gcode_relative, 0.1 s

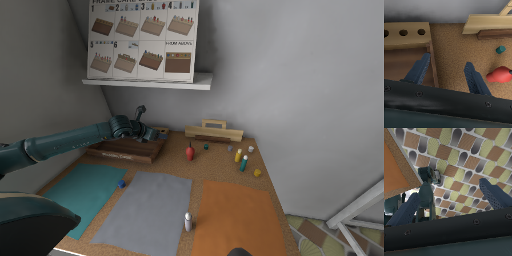R 255 -352 180, 0 1 -100, 0 -100 -1, 110. L 537 330 112, 76 -14 -64, -19 -98 -1, 64. Base. Head 18 33. Camera 114 27 472, 80 26 -55, 31 -95 0

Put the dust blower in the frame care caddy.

T2 G91 G1 X-3.5 Y-18.8 Z-1.0 A-0.2 B-0.2 C-1.7 S63.8
